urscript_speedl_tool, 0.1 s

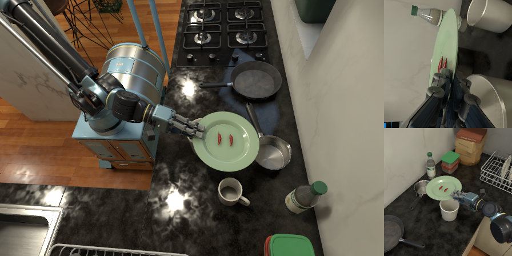R -32 623 355, 91 34 -24, -33 94 8, 5. Camera 803, -7 86 51, 100 8 0

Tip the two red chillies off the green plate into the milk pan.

speedl(in_tool([-0.094, -0.033, 0.065, -0.30, 0.00, -0.04]), a=5)
rq_move(255)
